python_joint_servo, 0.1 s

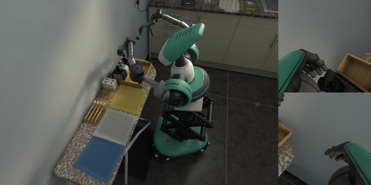R joints 111 100 -71 109 -89 78 -171, 463 -473 1005, 0 0 -100, 100 1 0, 96, tips 15 -12 123, 21 105 125, 3 106 126, -13 107 122, -28 105 102. L joints 113 -14 -88 55 70 -68 46, 590 -230 926, 1 2 -100, -89 46 0, 50, tips 15 -14 124, 21 -79 125, 4 -79 125, -12 -80 122, -27 -83 109. Torso joints 148. Base. Camera 48 923 1903, 23 -61 -76, -95 -30 -5
right.servo_j([1.937, 1.738, -1.235, 1.895, -1.545, 1.358, -2.982])
right.gripper.move(0.096)
right.move_thumb(0.015, -0.012, 0.123)
right.move_index(0.021, 0.105, 0.125)
right.move_middle(0.003, 0.106, 0.126)
right.move_ring(-0.013, 0.107, 0.122)
right.move_little(-0.028, 0.105, 0.102)
left.servo_j([1.968, -0.241, -1.540, 0.957, 1.218, -1.183, 0.794])
left.gripper.move(0.050)
left.move_thumb(0.015, -0.014, 0.124)
left.move_index(0.021, -0.079, 0.125)
left.move_middle(0.004, -0.079, 0.125)
left.move_ring(-0.012, -0.080, 0.122)
left.move_little(-0.027, -0.083, 0.109)
torso.move(0.148)
base.move(0.000, 0.000, 0.000)

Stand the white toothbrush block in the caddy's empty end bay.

right.servo_j([1.935, 1.739, -1.237, 1.897, -1.547, 1.355, -2.981])
right.move_index(0.021, 0.106, 0.124)
right.move_middle(0.004, 0.106, 0.126)
right.move_little(-0.028, 0.104, 0.102)
left.servo_j([2.025, -0.213, -1.508, 0.993, 1.257, -1.233, 0.787])
left.gripper.move(0.054)
left.move_thumb(0.015, -0.013, 0.124)
left.move_index(0.021, -0.081, 0.125)
left.move_middle(0.004, -0.082, 0.125)
left.move_ring(-0.012, -0.081, 0.122)
left.move_little(-0.027, -0.085, 0.109)
torso.move(0.149)
